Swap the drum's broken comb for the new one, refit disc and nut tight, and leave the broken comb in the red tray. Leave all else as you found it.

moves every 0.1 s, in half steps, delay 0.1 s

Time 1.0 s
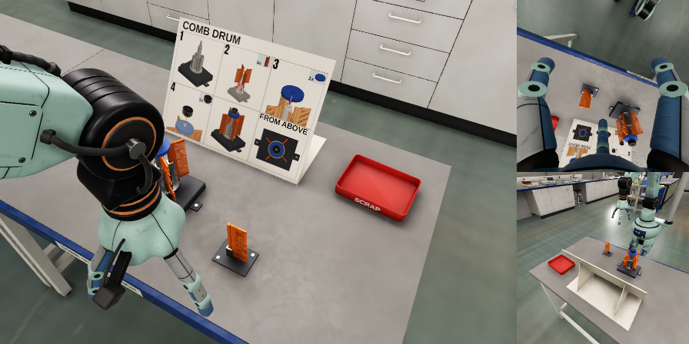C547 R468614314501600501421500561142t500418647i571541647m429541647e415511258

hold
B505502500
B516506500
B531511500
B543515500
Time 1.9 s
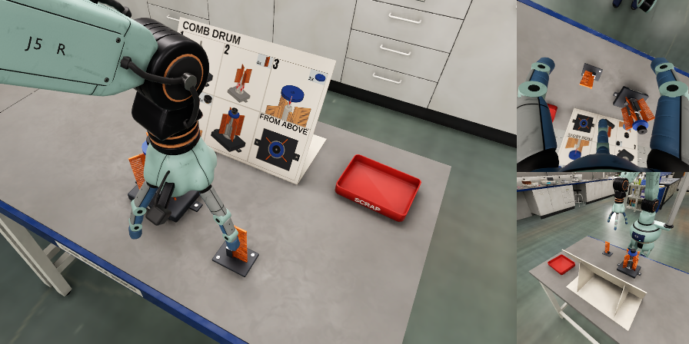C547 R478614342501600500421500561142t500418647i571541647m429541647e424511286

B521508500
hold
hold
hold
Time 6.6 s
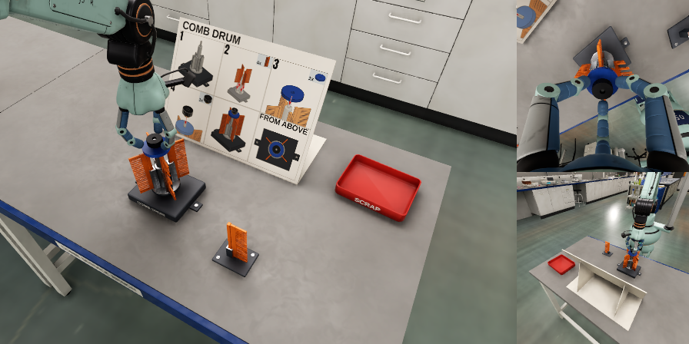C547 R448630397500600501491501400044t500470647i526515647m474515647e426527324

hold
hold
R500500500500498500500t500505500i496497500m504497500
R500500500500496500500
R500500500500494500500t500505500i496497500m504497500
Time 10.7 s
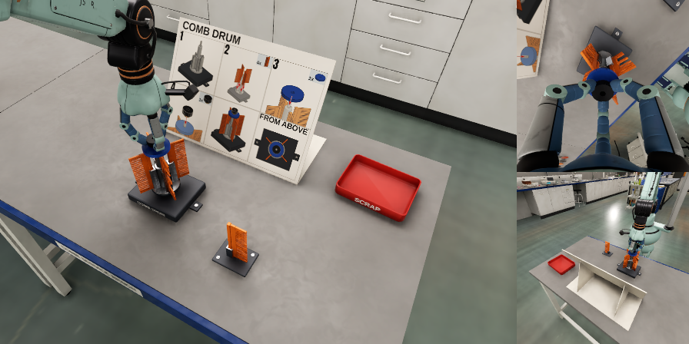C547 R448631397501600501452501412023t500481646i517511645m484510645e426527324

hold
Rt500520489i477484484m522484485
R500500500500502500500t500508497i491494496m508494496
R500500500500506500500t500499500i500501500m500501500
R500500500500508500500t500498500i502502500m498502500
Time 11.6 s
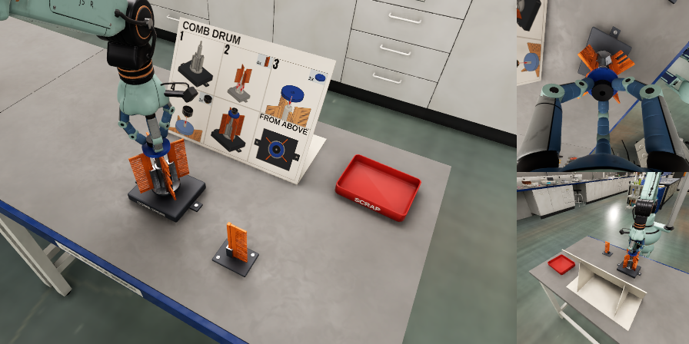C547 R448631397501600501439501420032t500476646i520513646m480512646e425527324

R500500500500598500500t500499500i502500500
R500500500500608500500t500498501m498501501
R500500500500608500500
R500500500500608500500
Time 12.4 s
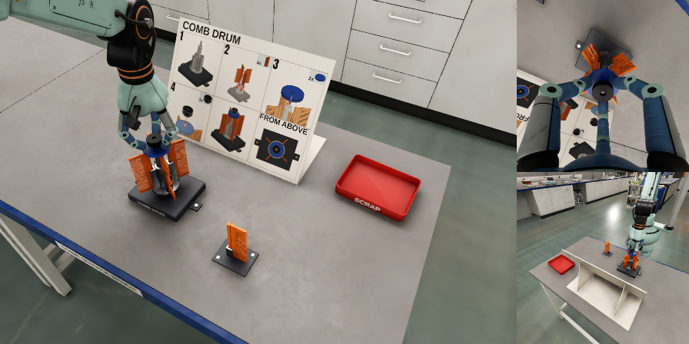C547 R448631397501600501417500556037t500473647i523513646m477514647e425527324

R500500500500610500500
R500498500500608500500
R500498500502608501500
R500500500502610501500
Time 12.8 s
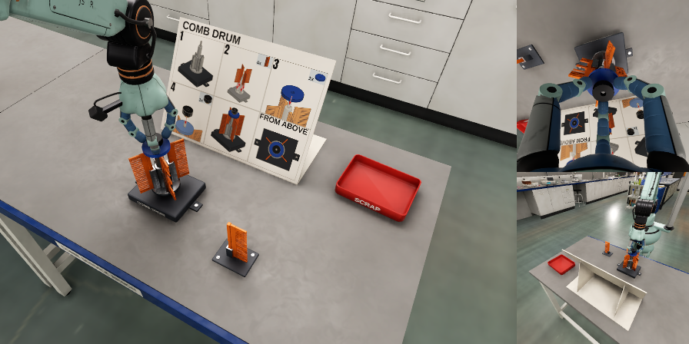C547 R448630397501600501493500600037t500473647i523513646m477514647e425527323

R500500500500610500500
R500500500500610500500
R500500500500608500500
R500500500500610500500
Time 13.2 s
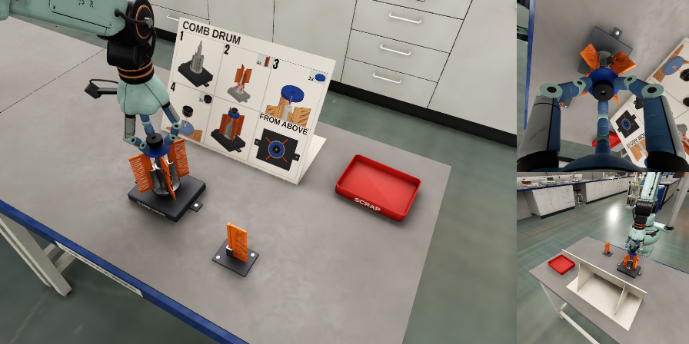C547 R448630397501600501568499573037t500473647i523513646m477514647e425527324

R500500500500610500500
R500500500500608500500
R500500500500608500500
R500500500500608500500
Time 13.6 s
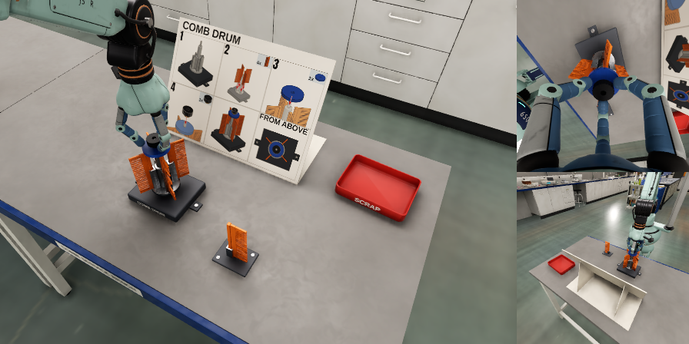C547 R448630397501600500600499510037t500473647i523513646m477514647e425527324

R500500500500608500500
R500500500501610498500
R500500500501606498500
R500498500500610500500
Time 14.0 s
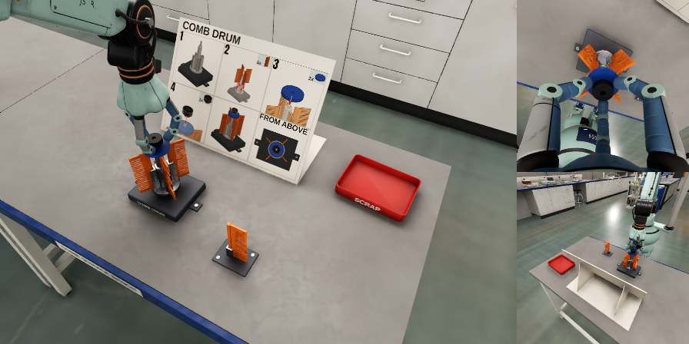C547 R448630397501600501576500434037t500473647i523513646m477514647e425527324

R500498500500606500500
R500500500500592500500
R500500500500568500500
R500500500500538500500
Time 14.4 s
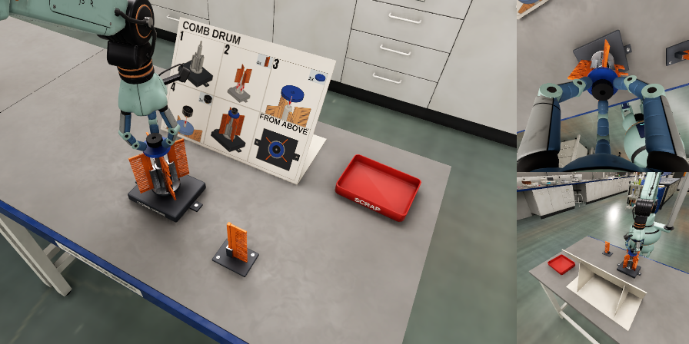C547 R448630397500600501503501400037t500473647i523513646m477514647e425527324

R500500500500514500500
hold
hold
R500500500500496500500t500505500i497498501m505497500
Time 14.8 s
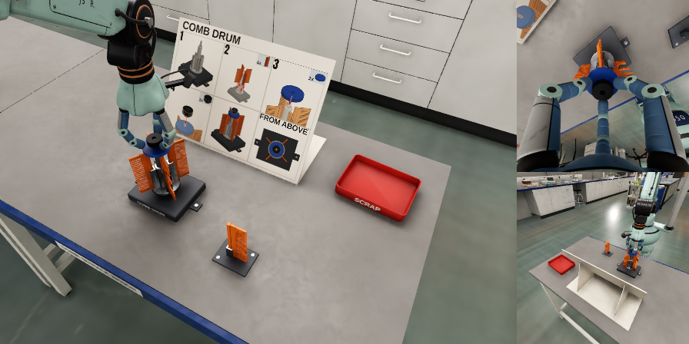C547 R448630397500600501491501400037t500473647i523513646m477514647e425527324

R500502500500494500500
R500502500500494500500t500505500i496498500m505497500
R500500500500490500500t500506500i495497500m505497500
R500500500500470500500t500503499i496498499m503497499
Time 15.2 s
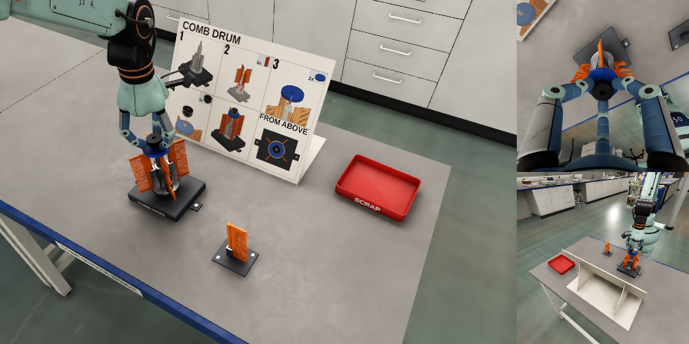C547 R448630397500600501495501400029t500477647i520512647m481512647e425527324

R501500498500444500500t500506497i493496497m508495496
R501500498500418500500t500508495i490493494m512494493
R502500501500400500500t500509495i490493494m513494493
R502500501500392500500t500510496i489492494m514494493
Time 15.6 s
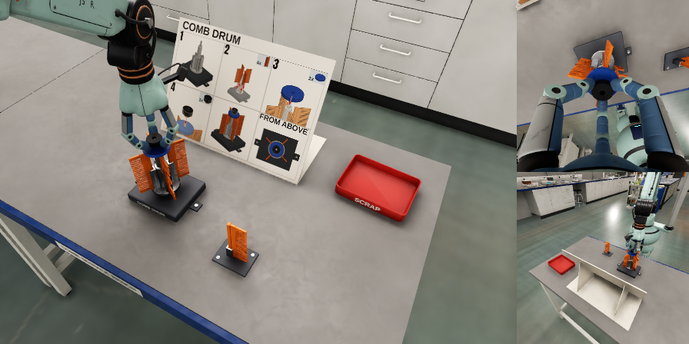C547 R448630397500600501542500409026t500478646i517511646m482510646e426527324

R500498500500390500500t500511495i488492493m516493492
R500498500500392500500t500512495i487491493m517493492
R500498500500390500500
R500498500500390500500
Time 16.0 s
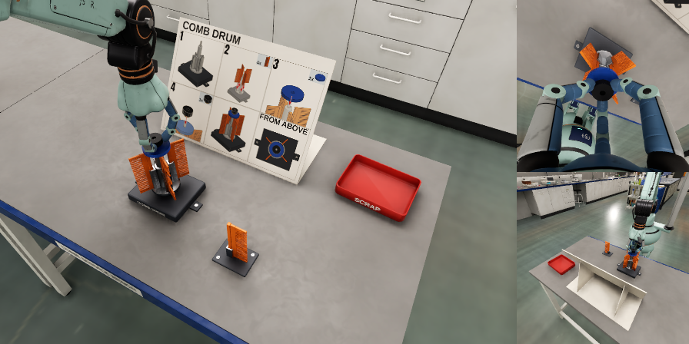C547 R448630397501600501595499469025t500479646i517511646m482510646e425527324

R500498500500390500500t500512495i486490493
R500498500500390500500
R500498500499390502500
R500498500499392502500
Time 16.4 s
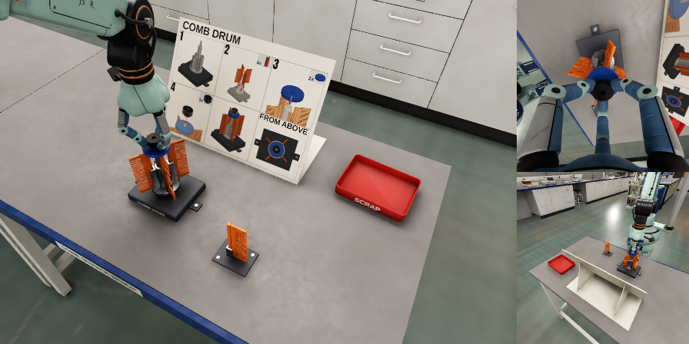C547 R449630397501600501592499539025t500479646i518511646m482510646e425527323

R500500500500392500500
R498500499500388500500
R498498499500388500500
R498500499500390500500
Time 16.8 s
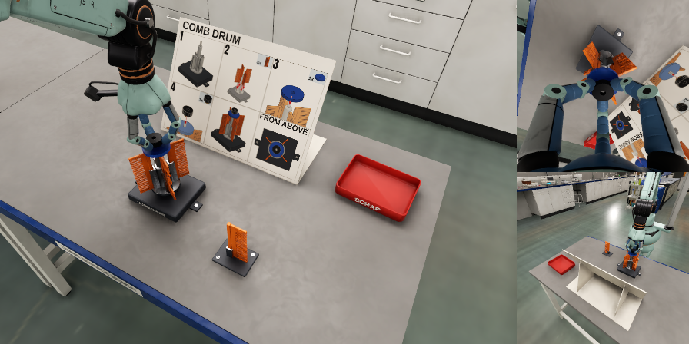C547 R448630397501600501534499594025t500480646i518511646m482510646e426527324

R498500499500390500500
R498500499498392499500
R499500497498390499500
R499500497500390500500
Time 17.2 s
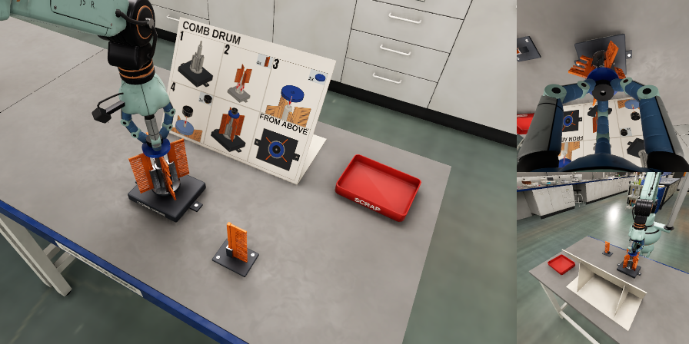C547 R448630398501600501446500584025t500480646i517511646m482510646e425527324

R499500497500390500500
R499500497498390499500
R501500498498390499500i486489492m518493491
R501500498500390500500
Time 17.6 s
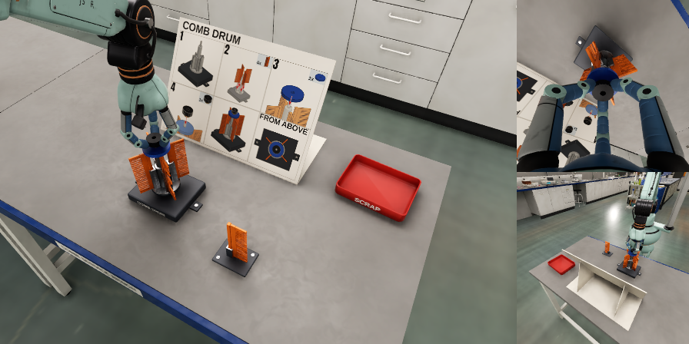C547 R448630398501600501404500527025t500480646i517511646m482510646e425527324

R501500498500392500500
R501500498500392500500
R501500498500394500500
R501500498500408500500
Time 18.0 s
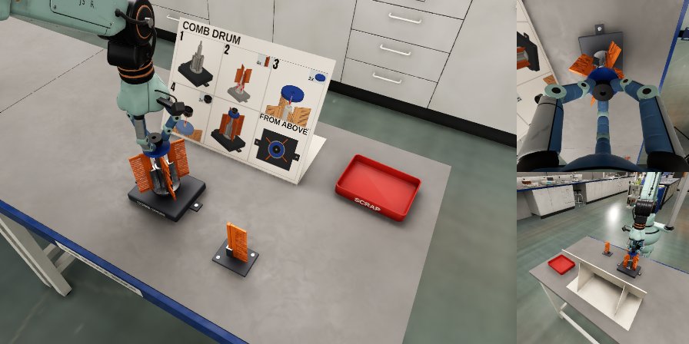C547 R448630398500600501414501449025t500480646i518511646m482511646e426527324

R501500498500428500500
R501500498500460500500
hold
hold
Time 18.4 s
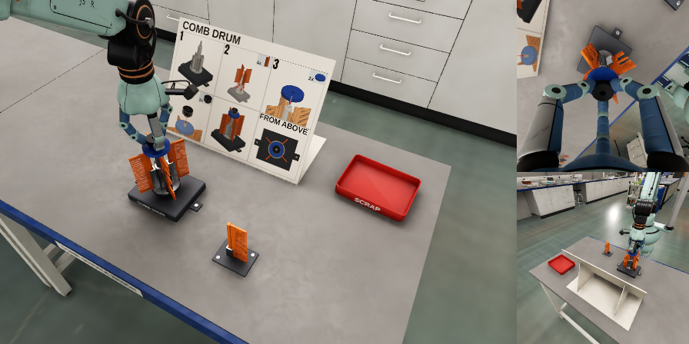C547 R448630397500600501452501412025t500479646i518510646m483511646e426527324

hold
R503500499500502500500t500506498i493495496m509496496
R503500499500504500500t500501500i499500500m501500500
R501500498501508498500t500498500i502501500m498501500
R501500498501516498500t500496500i504502500m497502500
